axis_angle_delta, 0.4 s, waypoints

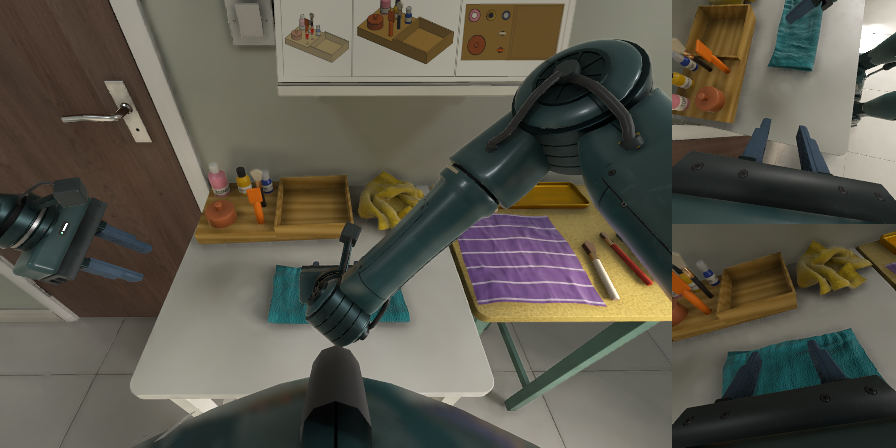R 446 -1 77, 77 1 -64, 1 -100 0, 64. L 396 305 164, 22 -48 -85, -97 0 -25, 36. Base. Head 0 46. Camera 110 0 539, 70 0 -72, 0 -100 0

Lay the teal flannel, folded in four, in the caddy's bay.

right position: -0.2 -0.2 -0.8
left position: 0.0 0.0 0.0; rotation: 0.56 0.80 -0.19 0.8
base: 0.1 0.0 0.0
head: 0.0 -0.1
